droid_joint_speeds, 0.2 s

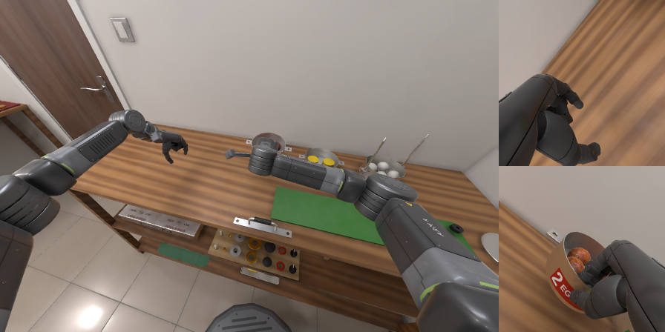R joints 72 26 -76 97 10 -87 81, 624 -116 108, 40 -12 -91, 87 -25 42, 0, tips 16 38 124, 21 51 125, 4 48 122, -13 49 122, -28 59 109. L joints 85 34 -78 55 95 -58 -25, 671 228 97, 0 0 -100, -76 65 0, 35, tips 15 -12 124, 15 -81 125, 6 -43 74, -10 -40 66, -21 -39 60. Torso joints 264. Base. Head -6 39. Camera 112 -7 539, 73 -8 -68, -10 -99 1

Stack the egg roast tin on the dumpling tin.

[0.18, 0.46, 0.21, 0.42, 0.38, 0.02, -0.29, 1.00, 0.000, 0.000, 0.000, 0.000, 0.000, 0.000, 0.000, 0.000, 0.000, 0.000, 0.000, 0.000, 0.000, 0.000, 0.000, 0.00, 0.00, 0.00, 0.00, 0.00, 0.00, 0.00, 0.63, 0.000, 0.000, 0.000, 0.000, 0.000, 0.000, 0.000, 0.000, 0.000, 0.000, 0.000, 0.000, 0.000, 0.000, 0.000, 0.001, 0.000, 0.000, 0.00, 0.00, 0.00]
